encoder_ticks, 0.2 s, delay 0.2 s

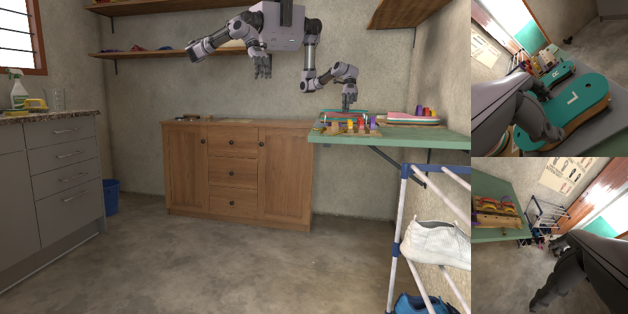R joints 0 59 127 -135 77 -148, 412 -311 1102, 0 0 -100, 100 0 0, 96, tips 15 -12 123, 26 105 124, 5 106 125, -16 106 122, -40 102 103. L joints -9 2 121 26 -82 -37, 398 206 940, 1 -1 -100, -75 66 -2, 62, tips 16 -7 125, 24 -81 125, 5 -87 125, -12 -42 56, -28 -39 51. Torso joints 588. Base. Camera 1718 -998 1049, -90 38 -22, 39 92 0
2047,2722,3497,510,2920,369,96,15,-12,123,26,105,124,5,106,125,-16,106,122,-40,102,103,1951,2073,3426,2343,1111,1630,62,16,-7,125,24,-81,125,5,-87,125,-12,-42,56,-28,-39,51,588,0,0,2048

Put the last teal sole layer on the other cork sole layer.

2047,2722,3497,510,2920,369,96,15,-12,123,26,105,124,5,106,125,-16,106,122,-40,102,103,1942,2073,3386,2346,1155,1609,47,17,-24,123,23,-72,125,5,-79,124,-12,-42,56,-27,-39,51,588,0,0,2048
